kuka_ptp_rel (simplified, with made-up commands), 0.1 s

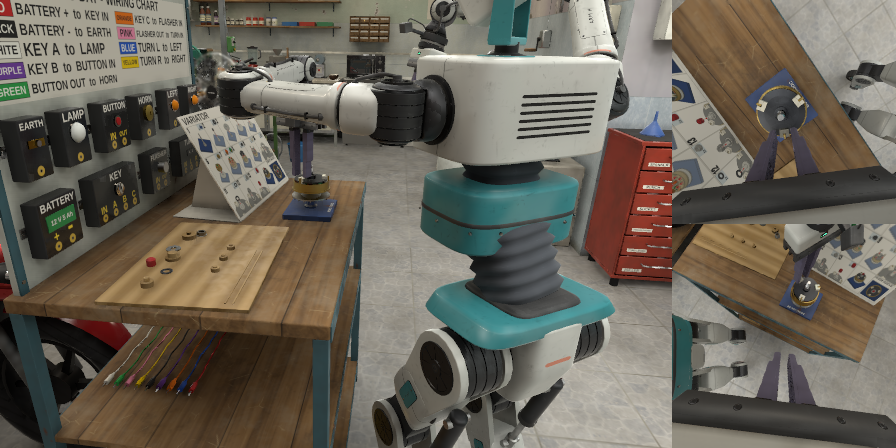R joints 149 18 -131 101 -28 58 -27, 422 -26 1089, 7 28 -96, 97 -23 0, 14. L joints 93 42 -86 89 92 -96 -13, 512 231 943, 0 0 -100, -87 -50 0, 25. Torso joints 333. Base. Camera -633 664 1264, 85 -40 -36, -42 -91 1

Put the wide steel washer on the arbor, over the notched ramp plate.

R: PTP_REL {A1 0.31, A2 0.03, A3 0.33, A4 -0.72, A5 0.35, A6 1.02, A7 -0.13}
L: PTP_REL {A1 2.88, A2 0.57, A3 -0.46, A4 -0.22, A5 2.01, A6 -1.58, A7 -0.50}
L: GRIP(44.3)
SET_torso({t1 -6.1})
